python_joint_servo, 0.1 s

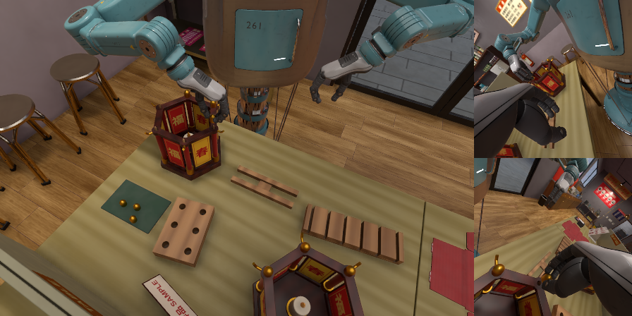R joints 55 58 -47 124 84 -70 -12, 401 -175 1016, -1 0 -100, 38 92 0, 11, tips 15 34 125, 24 61 126, 7 60 125. L joints 81 59 -75 125 102 -63 -30, 360 141 1033, 0 0 -100, 2 100 0, 30, tips 15 -25 125, 24 -69 125, 7 -69 125. Torso joints 342. Base. Camera 907 -156 1500, -60 6 -80, 7 100 3
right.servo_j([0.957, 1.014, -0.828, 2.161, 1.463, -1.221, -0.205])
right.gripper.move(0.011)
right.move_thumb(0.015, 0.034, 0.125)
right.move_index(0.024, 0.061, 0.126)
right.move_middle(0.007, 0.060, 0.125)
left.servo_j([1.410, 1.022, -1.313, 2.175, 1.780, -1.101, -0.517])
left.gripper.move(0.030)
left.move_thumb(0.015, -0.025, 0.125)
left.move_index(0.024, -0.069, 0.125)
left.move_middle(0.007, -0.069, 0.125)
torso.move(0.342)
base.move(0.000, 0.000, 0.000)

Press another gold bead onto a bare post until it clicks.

right.servo_j([0.953, 1.013, -0.831, 2.158, 1.460, -1.217, -0.207])
right.gripper.move(0.000)
right.move_thumb(0.016, 0.040, 0.123)
right.move_index(0.023, 0.057, 0.125)
right.move_middle(0.006, 0.057, 0.124)
left.move_index(0.024, -0.070, 0.125)
left.move_middle(0.007, -0.070, 0.125)
